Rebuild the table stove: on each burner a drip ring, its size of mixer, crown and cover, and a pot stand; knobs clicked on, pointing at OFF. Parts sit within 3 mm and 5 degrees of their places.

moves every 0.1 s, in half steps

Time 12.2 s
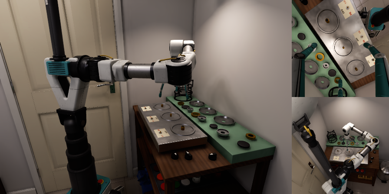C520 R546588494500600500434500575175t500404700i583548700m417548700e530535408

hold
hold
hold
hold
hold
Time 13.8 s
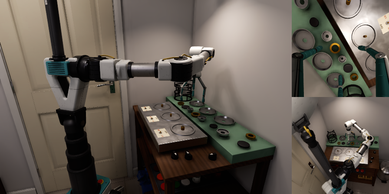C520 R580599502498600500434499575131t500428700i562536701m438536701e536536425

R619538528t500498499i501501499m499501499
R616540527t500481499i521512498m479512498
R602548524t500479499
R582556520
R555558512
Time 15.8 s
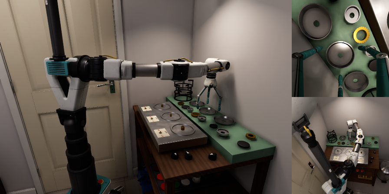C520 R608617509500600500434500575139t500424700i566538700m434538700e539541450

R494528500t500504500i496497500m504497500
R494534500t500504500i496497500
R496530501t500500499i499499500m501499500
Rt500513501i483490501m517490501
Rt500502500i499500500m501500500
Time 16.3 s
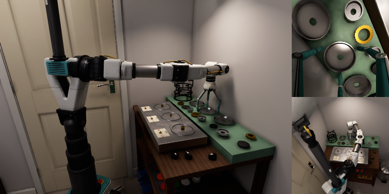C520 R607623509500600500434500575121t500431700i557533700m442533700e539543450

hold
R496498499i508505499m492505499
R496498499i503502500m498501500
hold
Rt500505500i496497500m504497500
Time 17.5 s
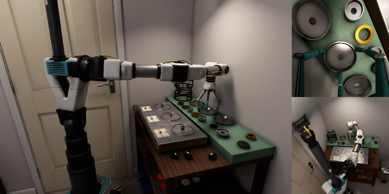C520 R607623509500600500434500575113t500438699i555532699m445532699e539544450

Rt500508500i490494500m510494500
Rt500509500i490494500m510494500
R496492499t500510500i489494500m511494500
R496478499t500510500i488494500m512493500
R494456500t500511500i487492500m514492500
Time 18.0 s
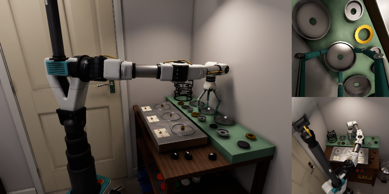C520 R607622509500600500434500575101t500444699i550529699m450529699e539543450

R487430502t500512499i485491499m515491499e500476500
R463420510t500513499i484490499m516490499e499472483
R429424522e500476468
R395444534e500484458
R376466542
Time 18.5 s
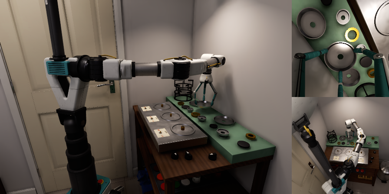C520 R599609512500600500434500575101t500445699i550529700m450529700e539538444

R366484545
R364494546
R364496546
R364496546
R364496546
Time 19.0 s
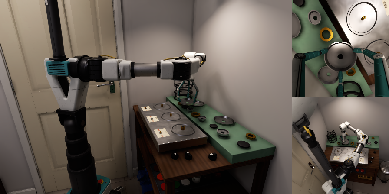C520 R572608522501600500434500575101t500445699i550529700m450529700e538538438

R364496546
R364496546
R364496546
R369500544
R381506540e502502539
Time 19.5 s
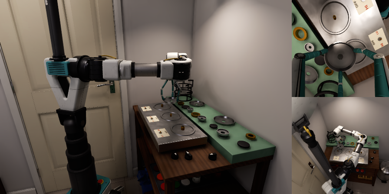C520 R544608532500600500434500575101t500445699i550529700m450529700e539539443

R404516533
R433526522
R460528512
R480522504
R491510501
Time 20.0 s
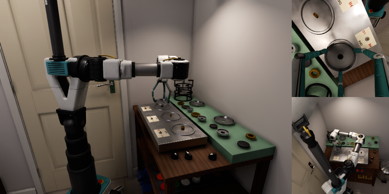C520 R531612537500600500434500575101t500445699i550529700m450529700e539540448

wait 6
R498498499
hold
hold
hold
hold
hold
R498504499
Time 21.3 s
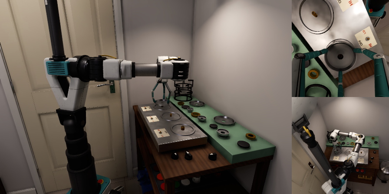C520 R531613537500600500434500575101t500445699i550529700m450529700e539540448

R496512499
R497522497
R497526497
R499524497
R498520499
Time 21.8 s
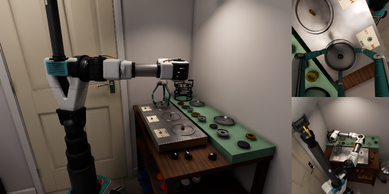C520 R531618537500600500434500575101t500445699i550529700m450529700e539541448

R498514499
R496510499
hold
hold
hold
hold
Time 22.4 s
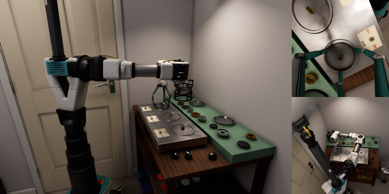C520 R531620537500600501434499575101t500445699i550529700m450529700e539542448

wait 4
R498496499t500509500i487492500m513492500
Rt500497501i498499501m502499501
R498494499t500484501i512506501m488506501
R498490499t500480500i516509500m483510500
R501478498t500483499i516510499m483510499
R506464500t500494500i506504499m493504499
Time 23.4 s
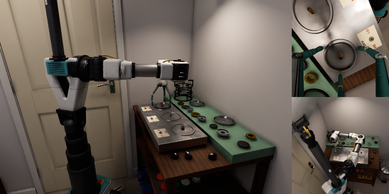C520 R531619537500600500434499575138t500424700i565538700m434538700e539542448

R528454499t500499500m499501499
R553452499
R585464499
R606478498
R619490498
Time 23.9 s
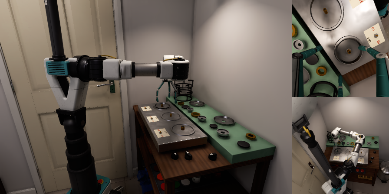C520 R543612537499600500434499575141t500423700i566539700m433539699e539540448

R625494500
R624496502
R625498505e499496540
R624498509
R624498515
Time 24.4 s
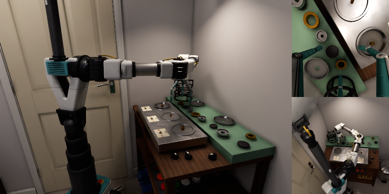C520 R569612538499600500434499575141t500423700i566539700m433539699e539540454

R621496522
R618496532
R602500535
R586504534
R565512526
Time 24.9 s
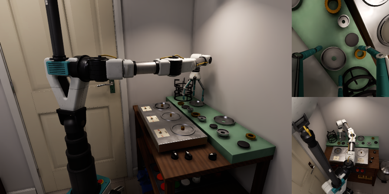C520 R593612544498600500434499575141t500423700i566539700m433539699e535539476

R548516521
R526522511
R507518504e461492571
R495512496e487488521
Re499486496
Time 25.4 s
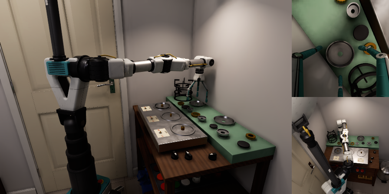C520 R601616548499600500434499575141t500423700i566539700m433539699e526538496

R492500493
hold
hold
hold
hold
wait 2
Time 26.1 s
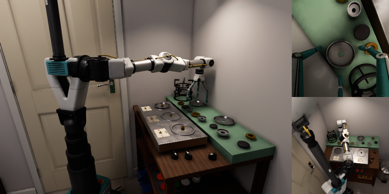C520 R601617548500600500434500575141t500423700i566539700m433539699e526536496

R488496492
R486494491e506512489
Re506514487
R486496491
hold
hold
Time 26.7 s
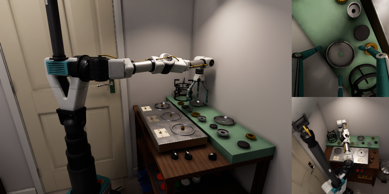C520 R601617547500600500434500575141t500423700i566539700m433539699e527538494

hold
R486512493t500501500i499499500m502498500
R486526493t500504500i496498500m505497500
R486536493t500504500m505497500
R487530494t500504500i496498500
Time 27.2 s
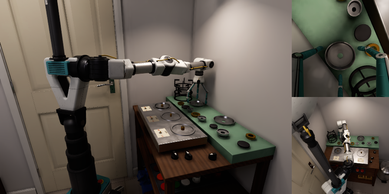C520 R601621547500600500434500575133t500427700i563537700m438536699e528541492

R487518494t500503500i496497500m505497501
Rt500508500i490494501m511494501
R489498494t500501500i500499500m500501500
Ri503502500
Rm494503500
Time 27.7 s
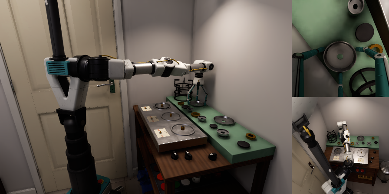C520 R600623547499600500434500575124t500431700i559534700m441535700e528543493

Rm498501500
hold
hold
R487496494
hold
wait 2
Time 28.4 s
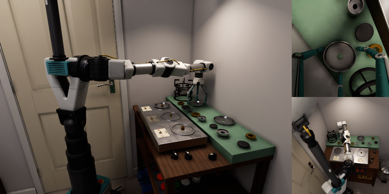C520 R600623547500600500434500575127t500430700i560535700m439535700e528543492

hold
Rt500504500i497498500m503498500
hold
Rt500504500i497498500m504498500
Rt500504500i497498500m504498500
Rt500505500i497498500m504498500
Rt500505500i497498500m504497500
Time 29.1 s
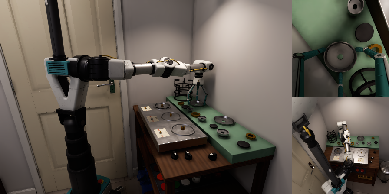C520 R600623547500600500434500575114t500437700i556532700m445532700e528543492

Rt500499500i501500500m504497500
Rt500504500i495497500m505497500
Rt500508500i490494500m509495500
Rm507496500
R490490492t500509500i490494500m510494500
R490478492t500510500i489494500m511494500
R488456492t500510500i488494500m512493500
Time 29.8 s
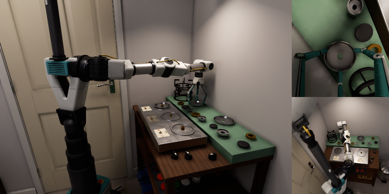C520 R600622547500600500434500575101t500443699i550528700m451528699e528543491

R483430488t500511499i486492499m514492499
R472422476t500512499i485491499m516491499
R457432460t500513499i484491499
R440448448m516490499
R423466434
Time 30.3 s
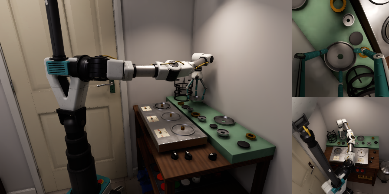C520 R595610542500600500434500575101t500444699i550529700m451529700e535547474

R408478422e523520358
R398490410
R391494406
R387496404
R388496407
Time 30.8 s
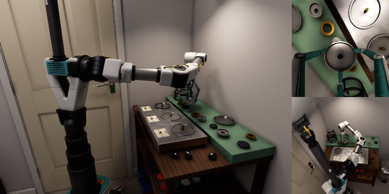C520 R576608525501600500434501575101t500444699i550529700m451529700e538548443

R389496405
R391496406
R391496406
R392496408
R397500412
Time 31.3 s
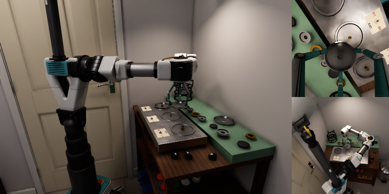C520 R554608505501600500434501575101t500444699i550529700m451529700e534533417

R407506420
R426518437
R449528457
R470528477
R487520489
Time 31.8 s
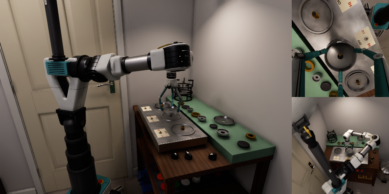C520 R540611493500600500434500575101t500444699i550529700m451529700e528521406

R493510496
hold
hold
hold
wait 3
R501498503
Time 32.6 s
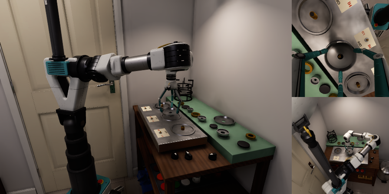C520 R539614492500600500434500575101t500444699i550529700m451529700e528521406

R503498503
R503498503
hold
hold
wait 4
R497500501
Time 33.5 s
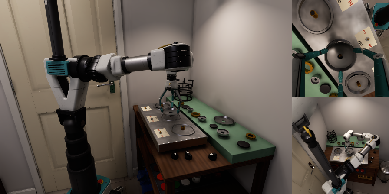C520 R540614493500600500434500575101t500444699i550529700m451529700e528522406

R499504502
R499516502
R498526499
R496528499
R496524499
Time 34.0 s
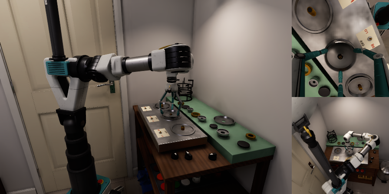C520 R540618493500600500434500575101t500444699i550529700m451529700e529523407

R498516499
R498508499
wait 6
Rt500509500i487492499m513492499
Rt500497501i499499501m501499501
R496494499t500484501i512506501m488507501
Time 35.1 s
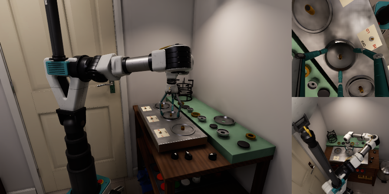C520 R540620493500600500434500575102t500442700i550529700m451528700e529523408

R498490499t500480500i516509500m483510500
R501478498t500484499i516509498m483510498
R510462497t500494500i507504499m493504499
R533452490t500499500i501501500m499500500
R561454481t500501500
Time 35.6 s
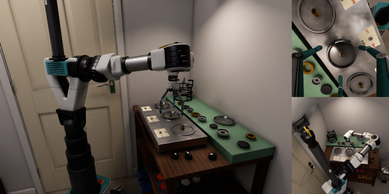C520 R543614492500600500434500575141t500423700i567539700m433539700e528522407

R594466473
R617480466
R631492464
R636496462e512526515
R636498462
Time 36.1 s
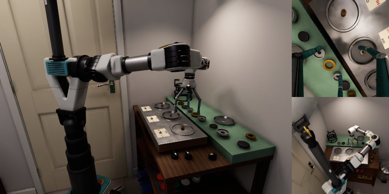C520 R568612486499600500434499575140t500424700i566538700m433538700e528522407

R636498462
R636498462
R636498462
R636498462
R633498463
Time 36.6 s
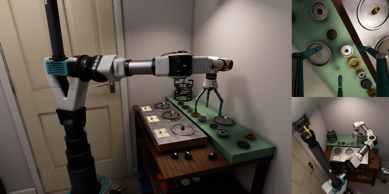C520 R595612479499600501434499575140t500424700i566538700m433538700e532530414

R624500464
R610508468
R581520475
R553528482
R527526490
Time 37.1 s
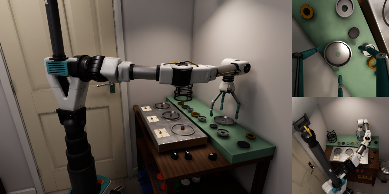C520 R617615473498600501434498575140t500424700i566538700m433538700e537542430

R510514495
R501506498
hold
hold
hold
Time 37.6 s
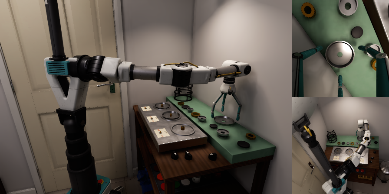C520 R619617472499600500434499575140t500424700i566538700m433538700e537544432

R496512499t500502500i499499500m502499500
R499528497t500505500i497498500m504498500
R499536497i497498500m504498500
R497530497t500503500i496498500m504498500
R494516498t500503500i496498500m504498500
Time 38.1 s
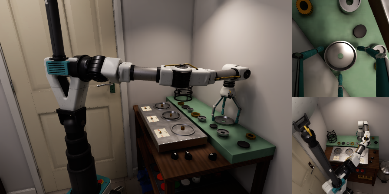C520 R619623472499600500434499575130t500429700i562536700m439535700e537545433

Rt500508501i491495501m510495501
R494500498t500500499i500499500m499500500
Rt500497500i502501500m497502500
hold
Rt500499500
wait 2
R492496497
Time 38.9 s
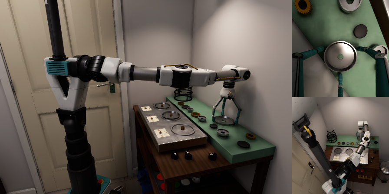C520 R619624472500600500434500575127t500430699i560535700m440535700e537546433

hold
R492494497
hold
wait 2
Rt500503500i499500499m501499499
Rt500505500i497498499m503498499
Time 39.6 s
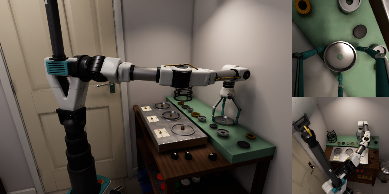C520 R619623472500600500434500575126t500430699i560535700m440535700e537546433

Rt500505500i496498500m504498500
Rt500505500i495497500m505497500
Rt500505500i495497500m505497500
Rt500505500i496497500m505497500
Rt500500501i500500501m505497500
R494498498t500505500i494497500m506497500
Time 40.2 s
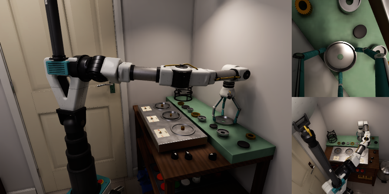C520 R619623472500600500434500575112t500437700i555532700m448530699e537546433

Rt500509500i489494500m509495501
Rm507496501
R494498498t500510500i489494500m510494500
R494488498t500509500i488493500m512493500
R494472498t500510499i487492499m514492499
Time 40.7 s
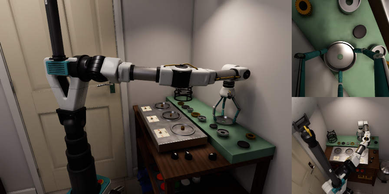C520 R619623472500600500434500575101t500443699i549529700m451528700e537545433

R491448497t500511499i485491499m515491499
R481428494t500512500i484491499m516491499
R455422483t500512500
R427428473
R398450463
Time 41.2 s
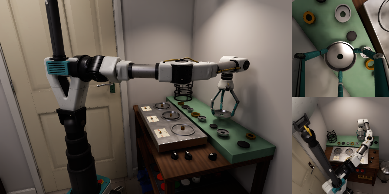C520 R612610470500600500434500575101t500444699i549529699m451529700e536538424

R381472459e453398385
R370488460e448402398
R368496459
R369498457
R369500455
